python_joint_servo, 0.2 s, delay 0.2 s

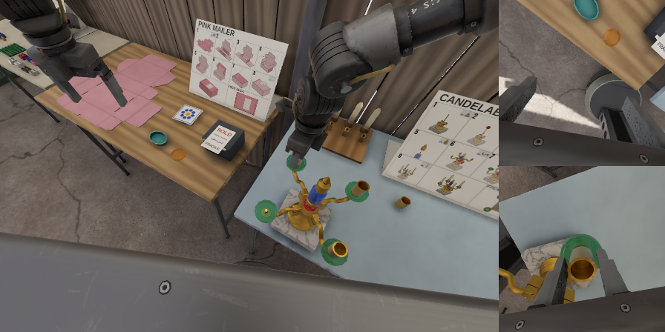R joints 118 6 -127 113 -50 14 -49, 457 -86 177, 0 0 -100, 89 -47 0, 37. L joints -36 134 37 107 -70 29 140, 474 421 314, 0 0 -100, 0 -100 0, 110. Torso joints 711. Base. Camera 120 9 634, 54 7 -84, 12 -99 0
right.servo_j([2.065, 0.108, -2.212, 1.977, -0.865, 0.243, -0.864])
right.gripper.move(0.037)
left.servo_j([-0.636, 2.335, 0.638, 1.876, -1.229, 0.514, 2.435])
left.gripper.move(0.110)
torso.move(0.711)
base.move(0.000, 0.000, 0.000)

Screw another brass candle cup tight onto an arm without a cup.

right.servo_j([2.081, 0.097, -2.236, 1.983, -0.833, 0.242, -1.842])
right.gripper.move(0.000)
left.servo_j([-0.636, 2.333, 0.638, 1.876, -1.229, 0.513, 2.434])
